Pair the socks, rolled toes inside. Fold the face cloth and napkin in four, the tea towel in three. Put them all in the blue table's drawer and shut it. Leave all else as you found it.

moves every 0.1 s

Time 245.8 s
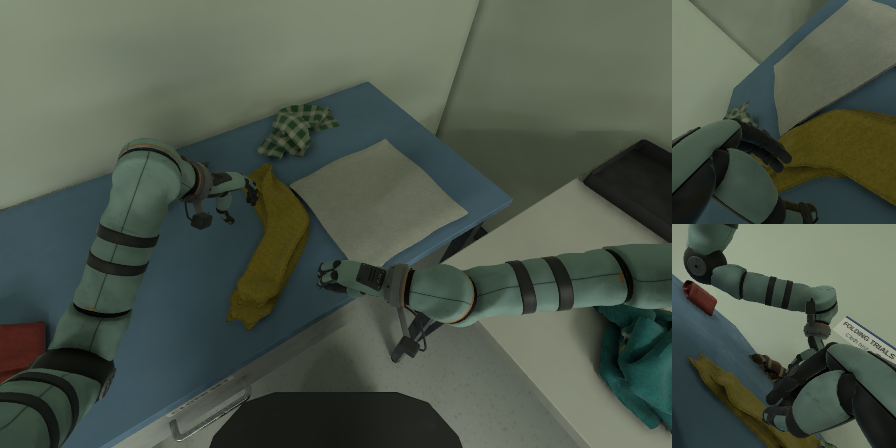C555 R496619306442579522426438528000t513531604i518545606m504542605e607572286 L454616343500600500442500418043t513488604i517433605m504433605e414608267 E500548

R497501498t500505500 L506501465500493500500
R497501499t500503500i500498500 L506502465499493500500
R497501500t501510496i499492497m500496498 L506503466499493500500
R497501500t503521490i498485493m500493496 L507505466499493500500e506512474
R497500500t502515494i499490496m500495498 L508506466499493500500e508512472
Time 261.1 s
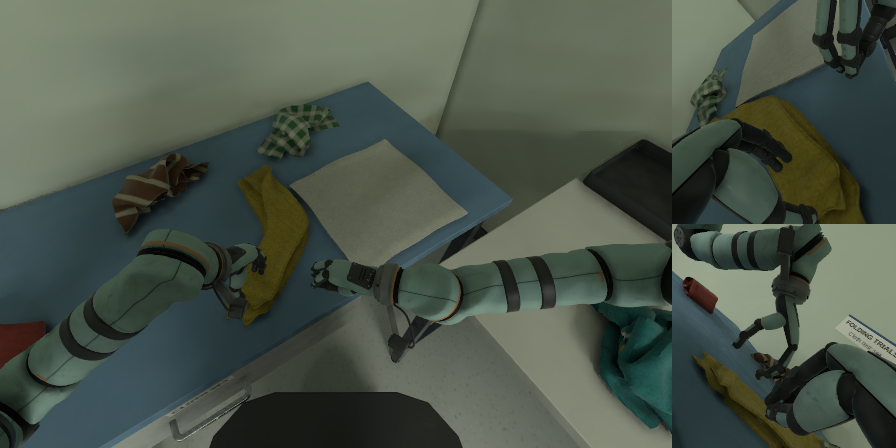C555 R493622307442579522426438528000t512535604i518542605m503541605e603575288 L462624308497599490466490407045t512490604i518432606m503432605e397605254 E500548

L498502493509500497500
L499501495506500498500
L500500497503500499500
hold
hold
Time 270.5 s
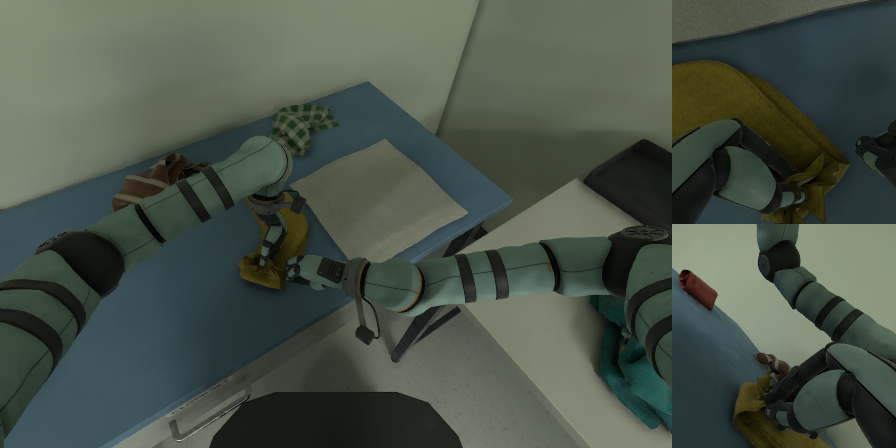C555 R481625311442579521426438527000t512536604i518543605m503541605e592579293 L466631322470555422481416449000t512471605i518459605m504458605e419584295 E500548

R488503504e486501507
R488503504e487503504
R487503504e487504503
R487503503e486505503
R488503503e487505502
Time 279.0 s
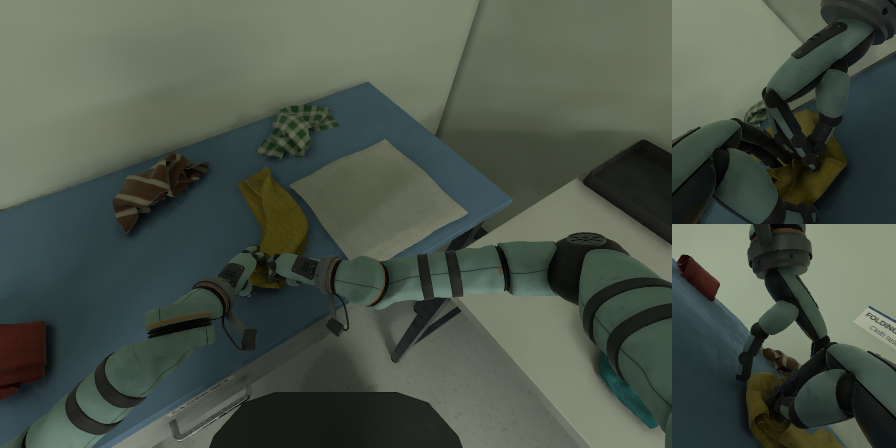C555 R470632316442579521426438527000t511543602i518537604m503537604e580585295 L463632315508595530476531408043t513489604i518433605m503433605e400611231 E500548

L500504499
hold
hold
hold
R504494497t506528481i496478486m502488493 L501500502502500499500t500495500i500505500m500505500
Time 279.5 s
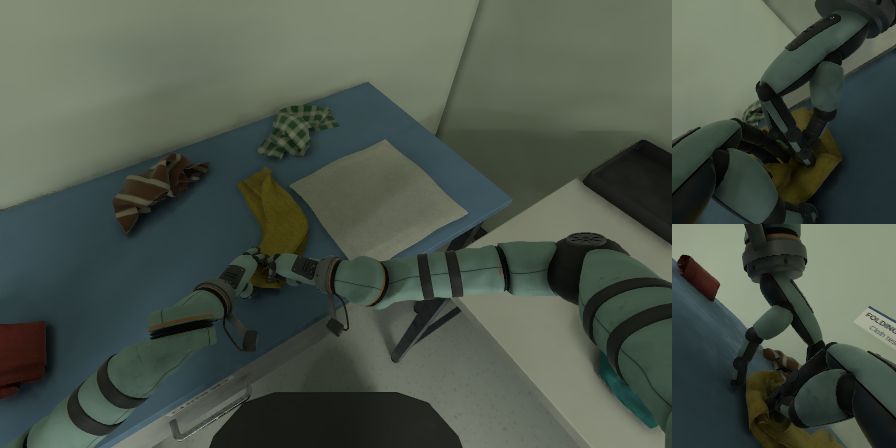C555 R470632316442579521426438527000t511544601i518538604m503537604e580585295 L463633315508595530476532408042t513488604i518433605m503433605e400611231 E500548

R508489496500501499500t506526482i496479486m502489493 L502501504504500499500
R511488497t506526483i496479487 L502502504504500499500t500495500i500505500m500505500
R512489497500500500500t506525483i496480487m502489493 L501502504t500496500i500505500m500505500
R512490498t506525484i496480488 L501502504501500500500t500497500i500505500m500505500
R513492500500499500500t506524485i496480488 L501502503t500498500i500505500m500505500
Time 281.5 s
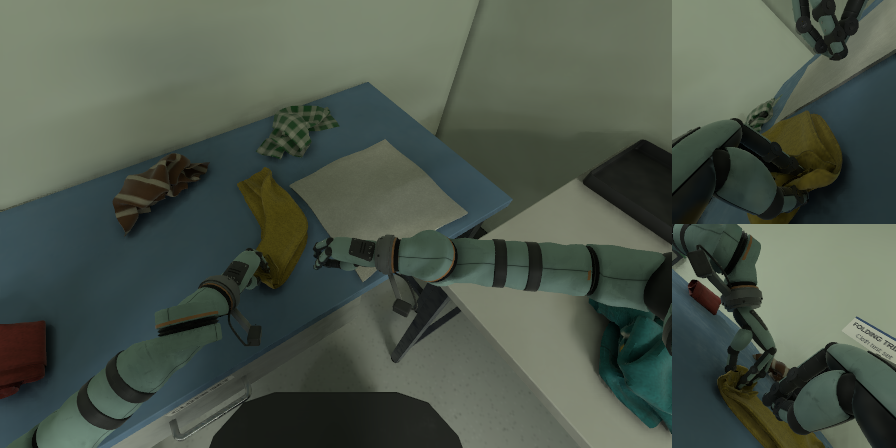C555 R493622317441579516424439520000t512542600i521541605m503540604e603580286 L464634319510593534477536410003t513474605i522458606m505457606e401611232 E500548

Lt504464482
Rt497495500i501501500 Li496524487m497513493
hold
Ri501502501
Li497524487
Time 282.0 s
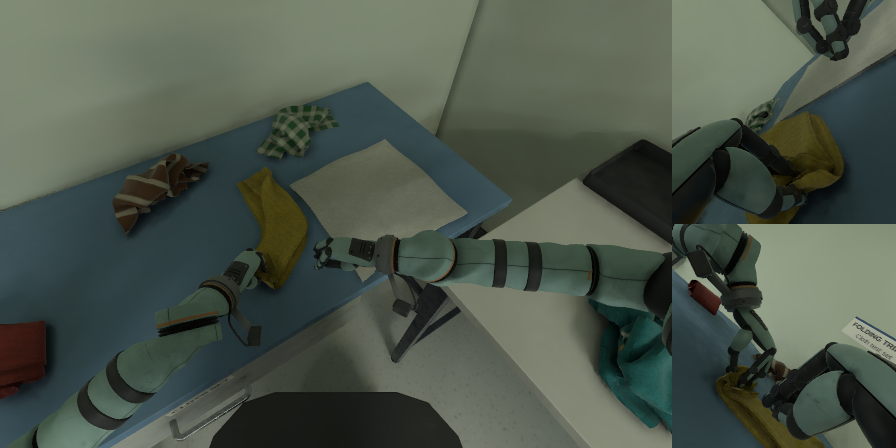C555 R493622317441579516424438520000t512540599i521540605m503539604e603580286 L464634319510593534477536410003t511473605i518458606m505457606e400612232 E500548

Ri501503501 Lt506464482
Rt496496501
Ri501502501 L499500500499500501500
L499499501497500501500
L499496502494500502500
L499494502491500503500
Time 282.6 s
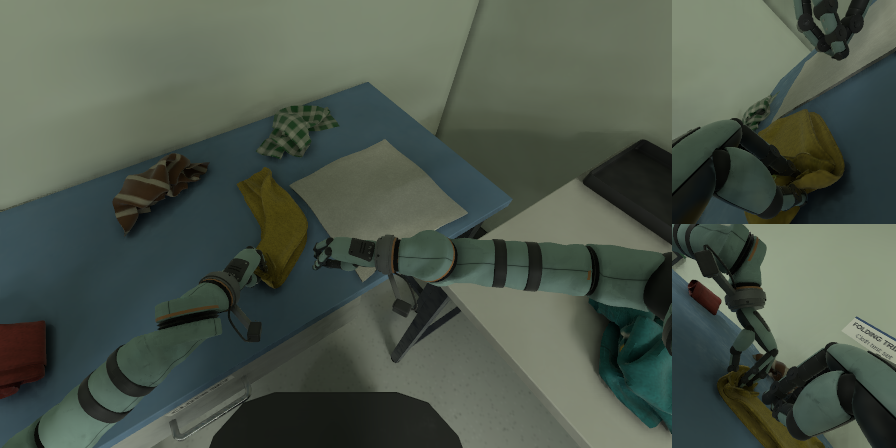C555 R493622317441579516424439520000t512540599i522542606m503538604e603580286 L464634319508595530476531408003t511473605i518458605m505457606e401611235 E500548

L500492503488500503500
L500491503487500504500m500513493e506499528
L500492503487500504500e507499528
L500492503486500504500
L500492504486500504500t506463482m501513493
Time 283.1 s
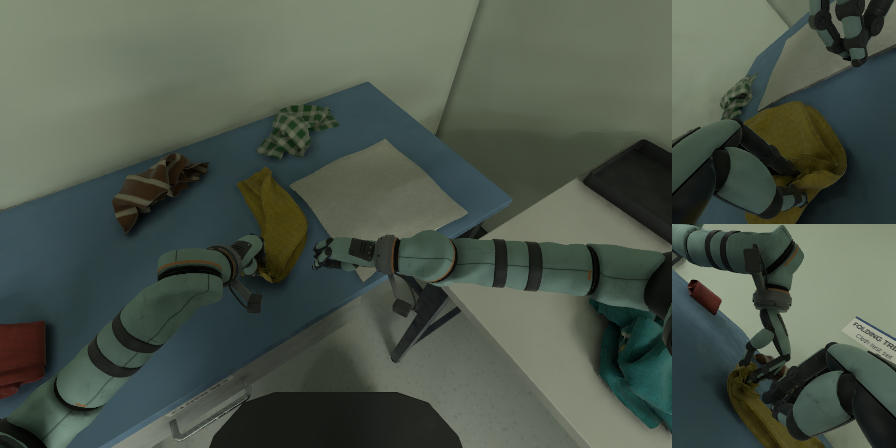C555 R493622317441579516424439520000t512540599i522543606m503538604e603579285 L463630320501600506475506403003t511474605i518458605m503458606e404611248 E500548

L500493504487500504500t506462481
L501493504487500503500
Ri499499500 L501494504486500503500
L501494505486499504500
Rm500502501 L502495506486500504500
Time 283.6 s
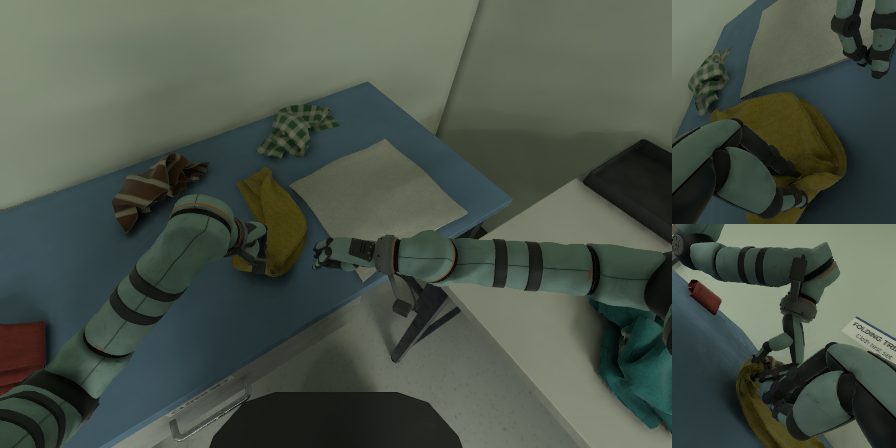C555 R493622317441579516424439520000t512540599i521543606m503538604e603579285 L463627322495598480476479405002t511474605i518459605m503459605e411610262 E500548

L503495506487500504500
L503495506487500503500
L502495506487500503500m501512493
L502496506487500504500
L502496505489500503500e499481524
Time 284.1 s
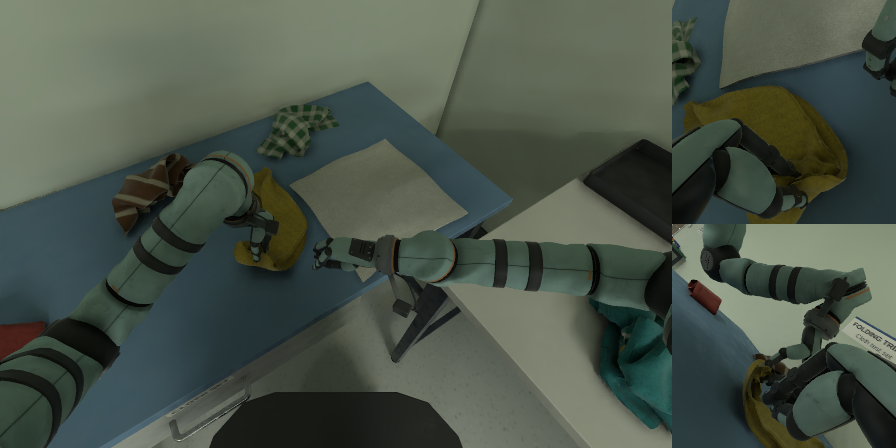C555 R493622317441579516424439520000t512540599i521542606m503538604e603579285 L464626325488589456478454414002t511475605i518460605m504459605e415603276 E500548

L501497503493500502500e496483518
L501497502496500501500
R500498499
hold
hold
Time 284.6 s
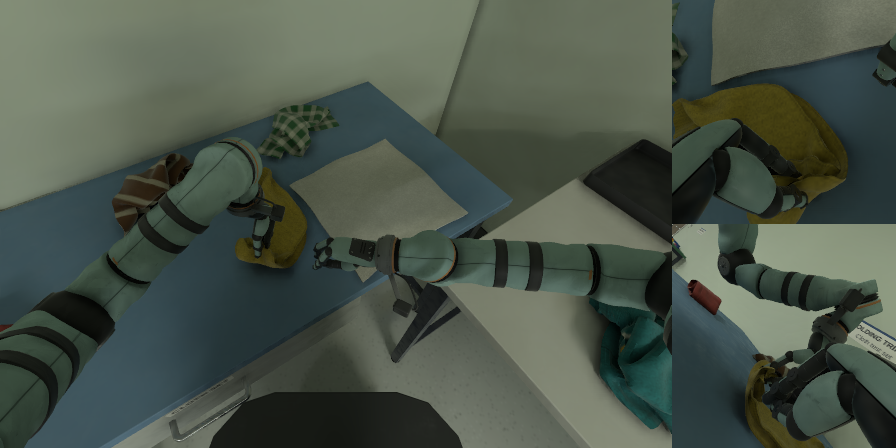C555 R493622317441579516424438520000t512540599i521542606m503538604e603579285 L465625326486585449479447418002t511475605i518460605m504460605e414598281 E500548

L500499500498499500500
L501499502495499501500
L502499505492499502500
L502500507490499502500e505482519
L502500508489498503500e505479521
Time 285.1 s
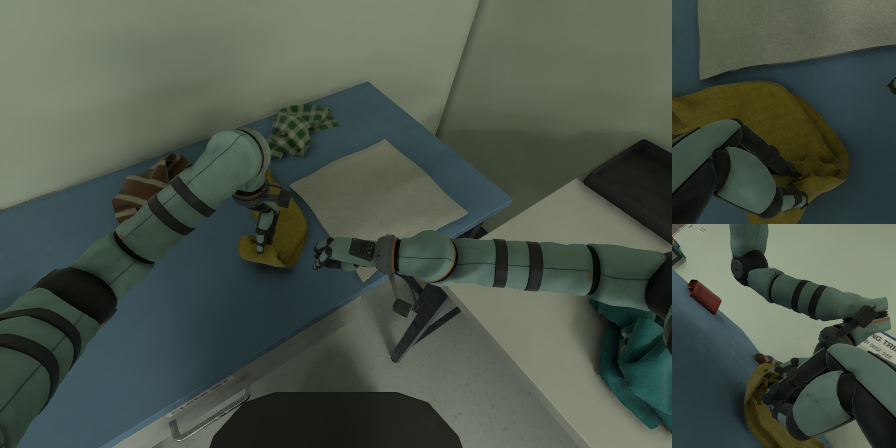C555 R493622317441579516424439520000t512540599i521542606m503538604e603579285 L466625328485577437482436426002t511475605i518460605m504460605e415593287 E500548

L502500508488498503500e510481520
Ri499499500 L502501508487498502500
L502501508488498502500
L502503508488499503500
L502505508488499503500i497522487e522484515
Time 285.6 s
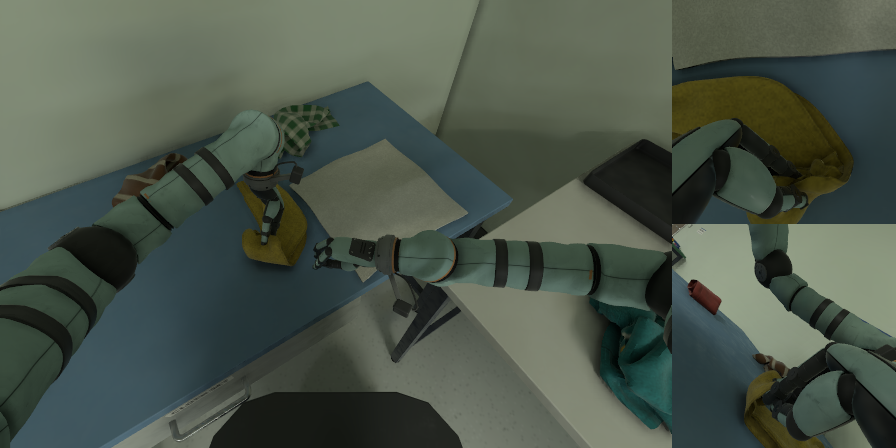C555 R493622317441579516424439520000t512540599i521543606m503538604e603579285 L467626333483560421488420441002t511475605i518460605m504460605e423584297 E500548

L502507507489498502500
L502508506490498502500
L501507504492499501500
L500505502495500501500
hold
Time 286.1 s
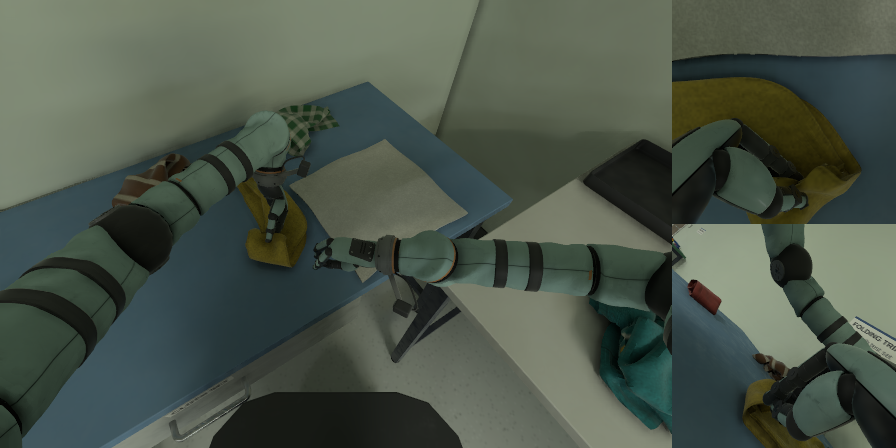C555 R493622317440579516424438520000t512540599i521543606m503538604e603579285 L468631336484543411492410457002t511475605i518461605m504460605e436579301 E500548

hold
hold
hold
hold
L499498498
hold
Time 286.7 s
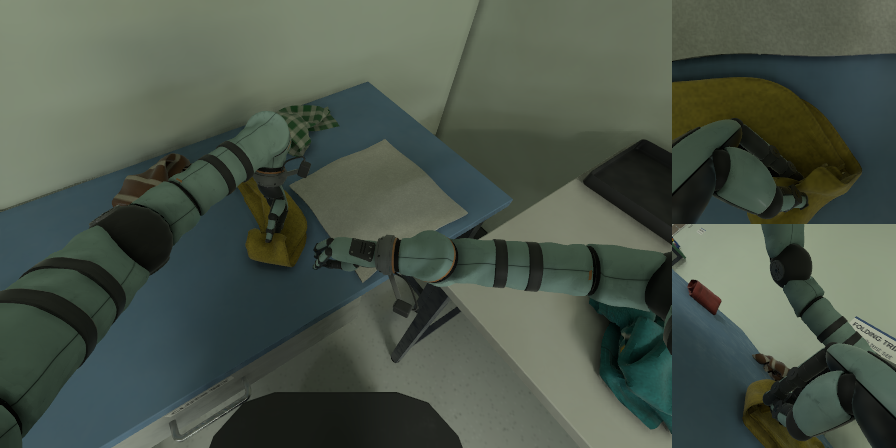C555 R493622317440579516424438520000t512540599i521543606m503538604e603579285 L467631336483544412492410457002t511475605i518461605m504460605e436579301 E500548

L499498498
hold
L499498498
hold
R497498501
R494498503
R490498505
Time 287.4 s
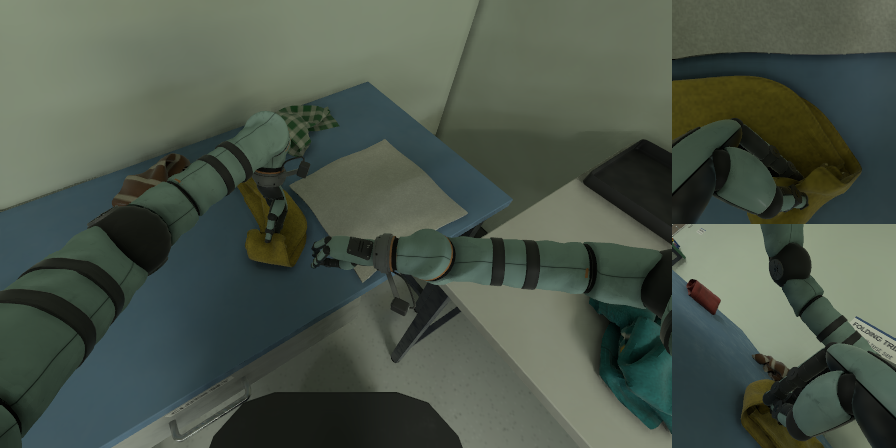C555 R492622318440579516424438520000t512540599i521543606m503538604e602579286 L467631336483544412492410457002t511475605i518461605m504460605e435579301 E500548

R488497508
R486497509
R486498509
R485497508
R485497508
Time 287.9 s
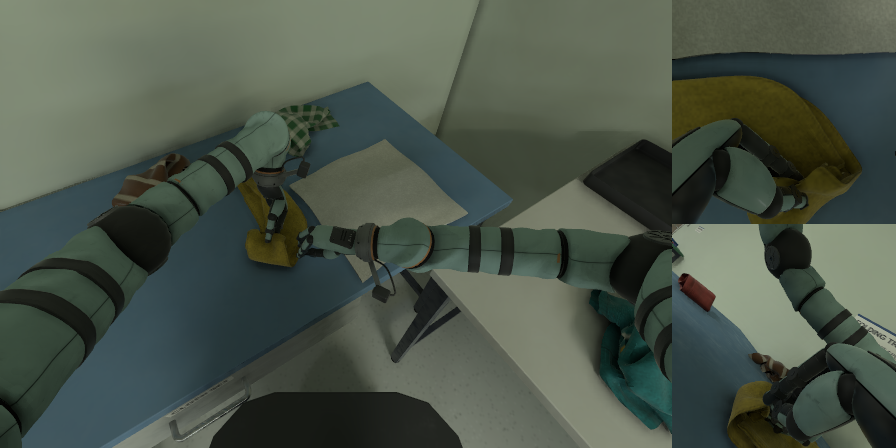C555 R484622323440579515424438520000t512540599i521543606m503538604e594579291 L467631336483544412492410457002t511475605i518461605m504460605e435579301 E500548

R485498508
R485499507
R485501506
R485504506
R486507505
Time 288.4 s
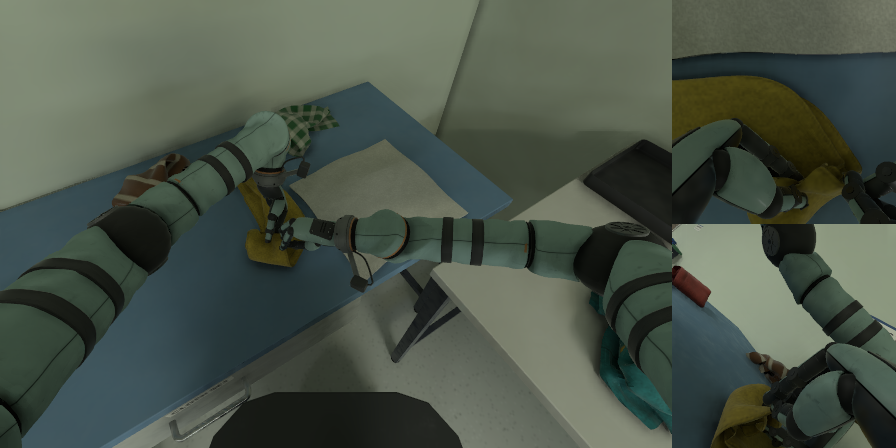C555 R477622327440579515424438520000t512540599i521543606m503538604e586581295 L467631336483544412492410457002t511475605i518461604m504460605e435579301 E500548

R489509503t497497501i499496498m500498501
R493511502t499508497i498488495m500495499
R496513502t501519491i496482491m501492496
R498510501t502525487i494482490m501491494
R499507499t503522488
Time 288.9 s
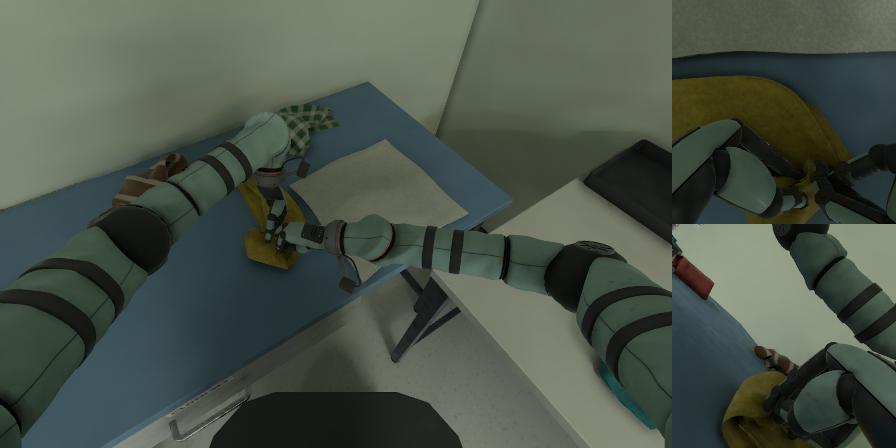C555 R473629329440579515424438520000t512544599i519536603m503536604e581588292 L467631336483544412492410457002t511475605i518460605m504461605e435579301 E500548

Ri498484490
Ri498483490m501492495
Rt504519489
hold
Rt505519489
Rt506520489i497483489
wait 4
Rt505519488
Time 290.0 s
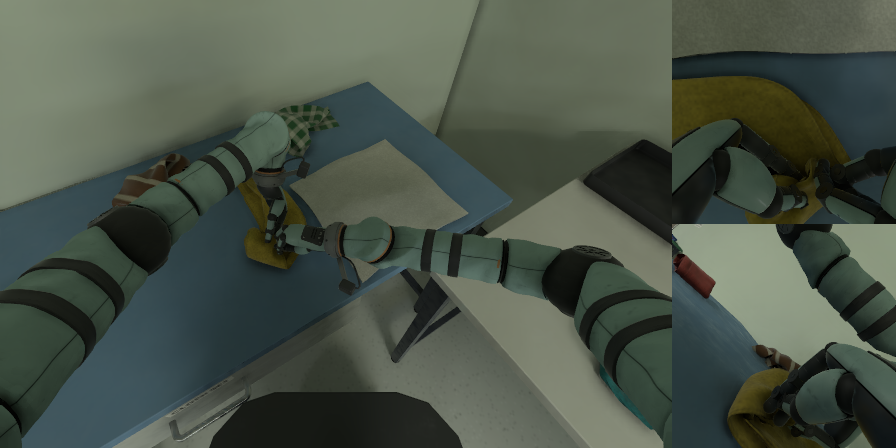C555 R473630329440579516424438520000t511548600i518536603m504533602e580589291 L467631336483544412493410456002t511475605i518460605m504461605e435579301 E500548

Ri497483490 Lt506461481
L501497499t504470488i498513493m500504497
L501496499501500499500t502489496i500496499m500491500
R500499500500499500500 L501494499502500499500t502503499i500484501m500484501
L501494500502500499500t502506499i499482500m501485500
L501494501502500499500t501509500i499486499m501486500
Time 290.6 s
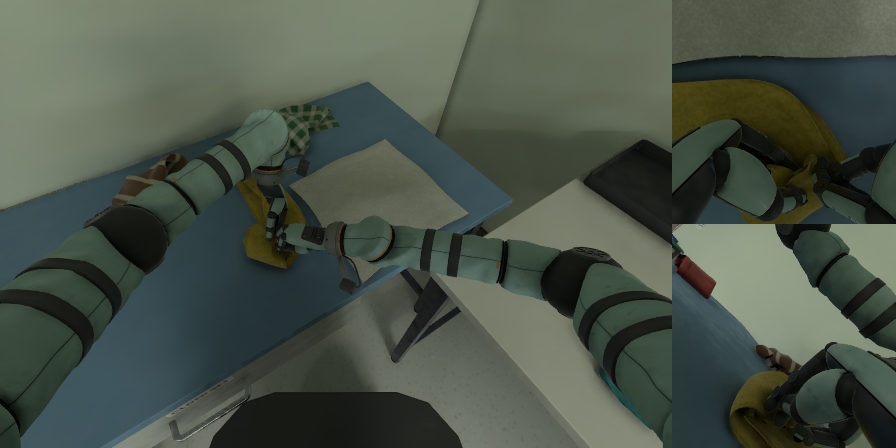C555 R473631330440579515424438519000t511548600i518537604m504532601e580589291 L468630336484546413491411454016t513475604i518446606m503447605e434579301 E500548

L501494502502500500500i499494499m500494500
L501495502502500500500t500502500i500500499
Ri497482489 L501495502502500500500i500502500
L500494502502500500500m500501500
L500495502502500499500i500501501
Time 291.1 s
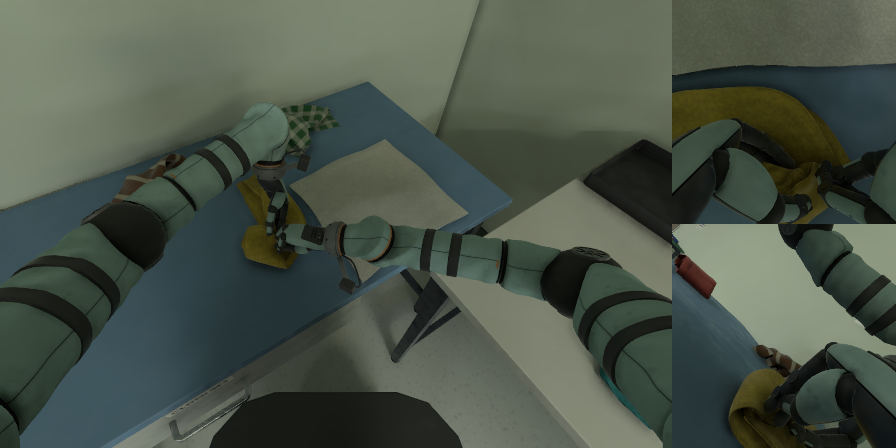C555 R472631330440579515424438519000t511548600i518536603m504532601e580589291 L468628338484549414491413452026t513480604i517441605m504441605e434578302 E500548

L500495502
L500495502501500500500
L500495503502500500500
L500496503502500500500
L500496502502500500500
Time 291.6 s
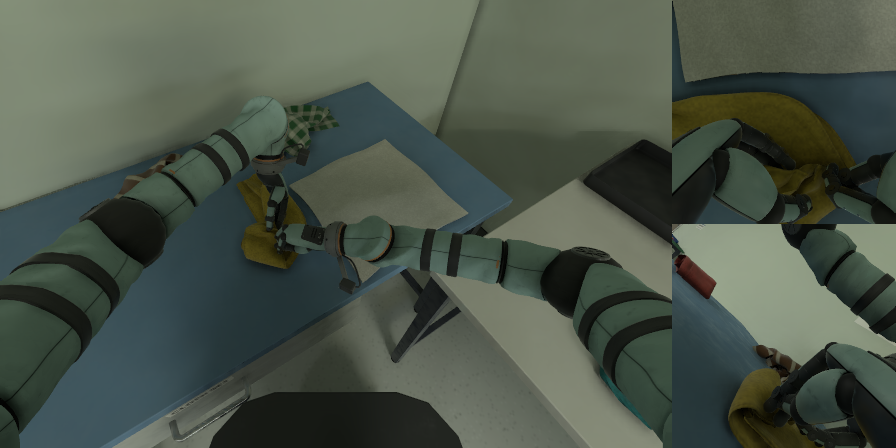C555 R473631330440579515424438519000t511548600i518536603m504532601e580589291 L468626340484552416490415449025t513480604i517442606m504442605e435577302 E500548

L500496502
L500496502501500500500
L500496502
L500496502501500499500
hold
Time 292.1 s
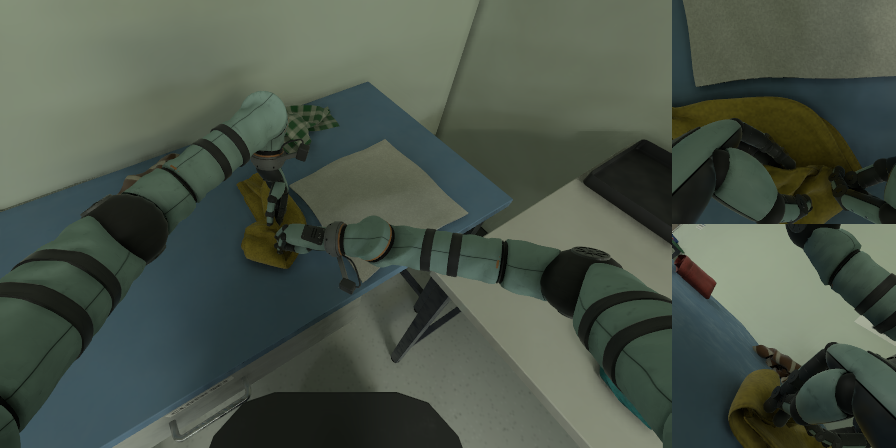C555 R473631330440579515424438519000t511548600i518536603m504532601e580589291 L468625343485554417490416447025t513480604i517442606m504442605e435575303 E500548

L500497499501500500500
hold
hold
hold
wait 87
L501498502501500500500t500505500i500494499m500494500
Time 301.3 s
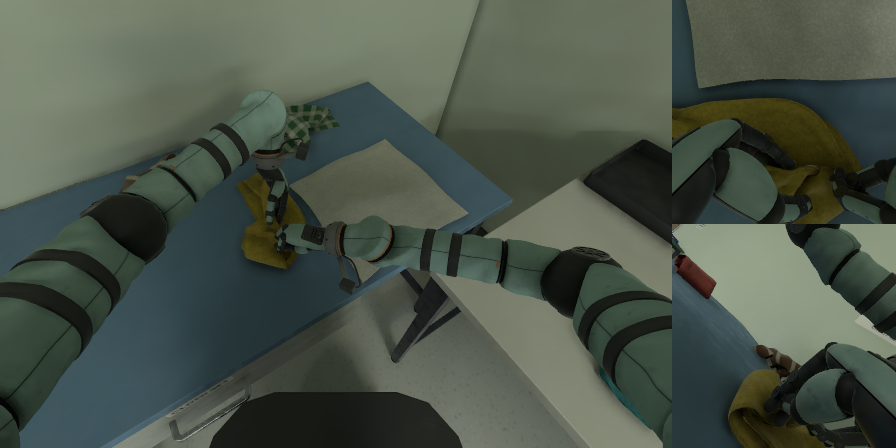C555 R473631330440579515424438519000t511548599i517536603m504532601e580589291 L468625343485555418490416446026t513480604i517442606m504442605e435575303 E500548

L501496507502500500500t500509500i500490499m500490500
L502494512505500499500i500491500
L502491514508500498500
L500487507511500498500
L498484497513500498500
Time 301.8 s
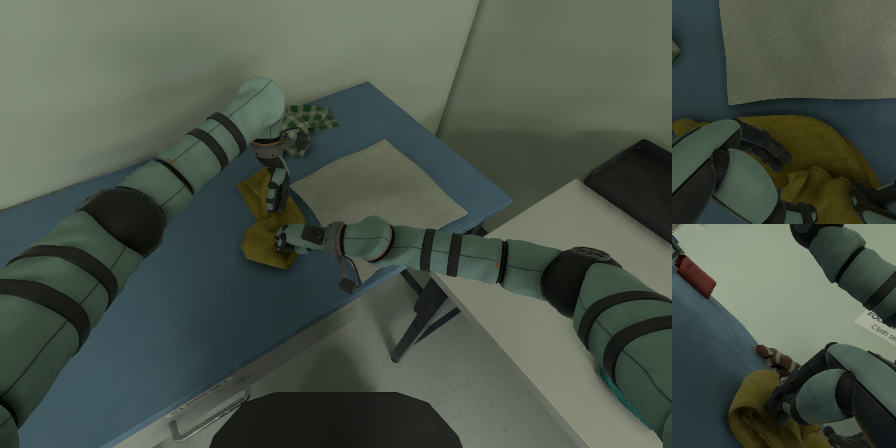C555 R472631329440579515424438519000t511548599i517536603m504532601e580589291 L469621349486566426488425435044t513489604i517432605m504432605e435574303 E500548

R499499498 L496483491514500498500t500501500
L495483489514500497500
L496485488513500497500
L496487488513500498500e478511488
L496491489513500497500
